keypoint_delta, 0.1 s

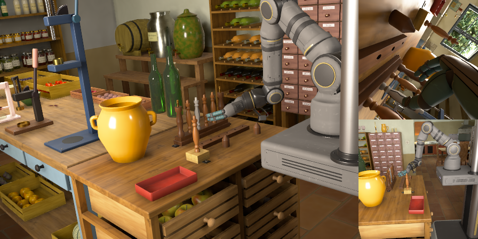R 85 414 1349, -73 31 61, -64 0 -77, 46, tips 12 10 104, 18 68 105, 3 68 105. Base. Camera 506, -3 30 95, 100 10 0

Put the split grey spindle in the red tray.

R498500501498501497504500504t500504500i500497500m500497500 B500500500
